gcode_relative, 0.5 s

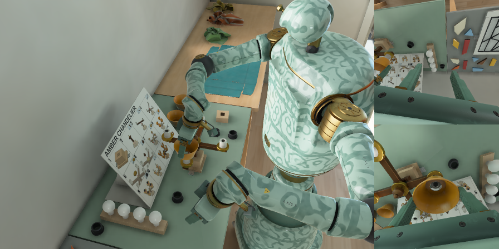R 469 17 219, 17 -9 -98, 47 88 0, 89. L 481 365 325, 35 -33 -88, 68 73 -1, 62. Base. Camera 556 850 1047, -8 -75 -66, -99 13 -3

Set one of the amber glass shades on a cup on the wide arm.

T1 G91 G1 X0.1 Y0.2 Z-11.6 A0.0 B0.0 C0.0 S79.5
